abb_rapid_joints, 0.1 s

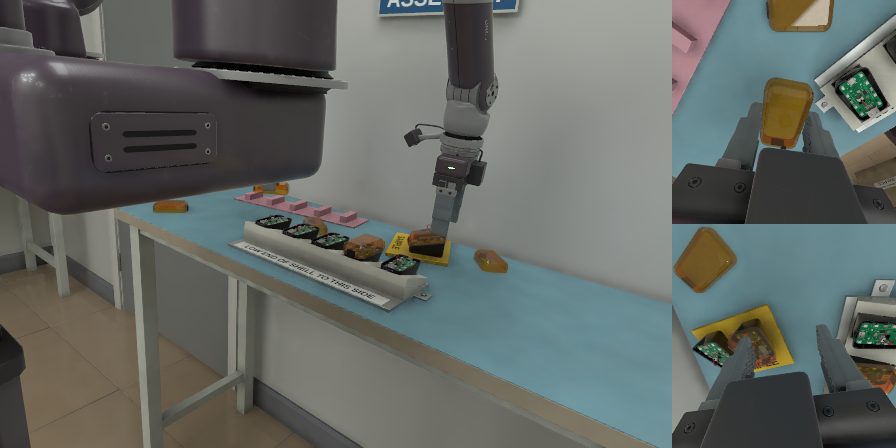R joints -1 45 32 71 8 28 73, 530 -163 95, 8 7 -99, -98 -18 -9, 65. L joints 4 40 30 85 0 25 -57, 473 216 99, 1 0 -100, -80 -60 -1, 44. Torso joints 789. Base. Camera -181 -448 302, 77 57 -30, 61 -79 8
T_ROB_R: MoveAbsJ [-1.3,45.0,31.5,70.6,8.4,28.4,73.5], vmax, fine, tool0;
T_ROB_R: g_MoveTo 65.0;
T_ROB_L: MoveAbsJ [3.7,40.0,30.3,84.6,-0.3,24.5,-56.7], vmax, fine, tool0;
T_ROB_L: g_MoveTo 44.4;
Set_torso [788.7];
Set_base [0.0,0.0,0.0];

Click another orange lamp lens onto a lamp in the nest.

T_ROB_R: MoveAbsJ [1.3,49.5,28.6,66.0,10.1,30.5,85.2], vmax, fine, tool0;
T_ROB_L: MoveAbsJ [-1.7,39.0,31.2,86.0,0.6,23.1,-37.4], vmax, fine, tool0;
T_ROB_L: g_MoveTo 41.1;
